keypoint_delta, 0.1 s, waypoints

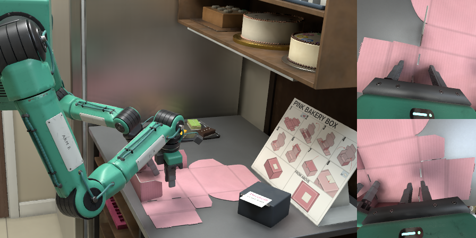R 12 730 1440, 6 99 14, 35 11 -93, 23. L -52 776 1627, 43 89 15, 34 0 -94, 69. Base. Camera 794, 2 34 94, 100 -5 0

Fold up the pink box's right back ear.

R531501498492501506500502483 L498510501504500496501500504 B500500500
